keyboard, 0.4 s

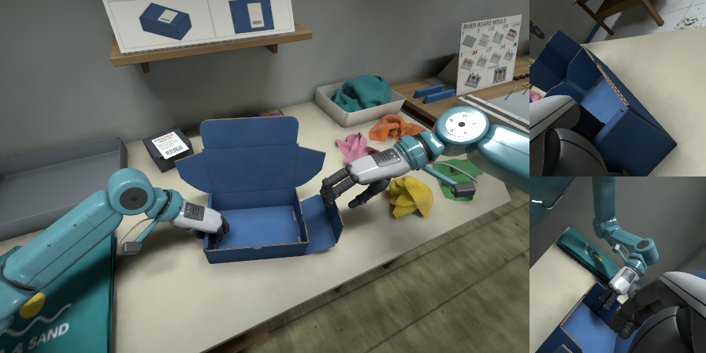R 158 374 278, -34 94 -4, -93 -35 -11, 44, tips 15 17 124, 21 76 126, 5 76 125. L -129 500 262, 0 99 10, -100 0 -7, 3, tips 14 -37 124, 20 -55 125, 4 -56 124. Base. Head 0 47. Camera 1328, 0 73 68, 100 0 0

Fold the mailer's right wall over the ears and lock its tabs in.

R> d37 f33 s3 k2 j10 x7 thumb 0 3 0 index 0 -1 0 middle 0 -2 0 L> x3 thumb 0 -1 -1
